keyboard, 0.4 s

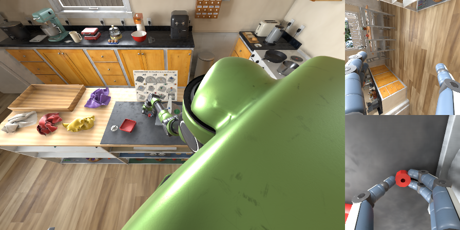R -216 895 608, 0 100 0, 100 0 2, 21, tips 0 -20 145, 12 19 146, -12 17 147. L -544 656 -179, -82 57 9, 57 82 -6, 126, tips 0 75 145, 12 -74 147, -12 -74 147. Base. Head -54 56. Camera 922, 0 83 56, 100 0 0

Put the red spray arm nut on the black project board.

R> z9 thumb 0 -11 2 index 0 11 2 middle 0 9 1
